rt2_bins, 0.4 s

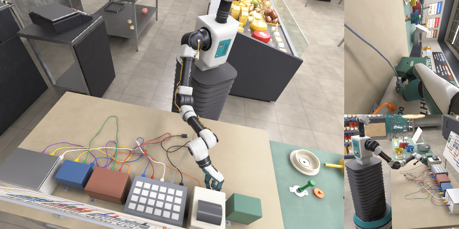R 659 -419 51, 55 -44 -71, 64 77 1, 0, tips 19 41 123, 15 65 126, 6 45 63, -10 43 56, -22 42 51. Base. Camera 797 -763 910, -55 36 -75, 47 88 7

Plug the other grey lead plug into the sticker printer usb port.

0 124 136 128 128 128 128 255 128 128 128 128 128 128 128 128 128 128 128 128 128 128 128 128 128 128
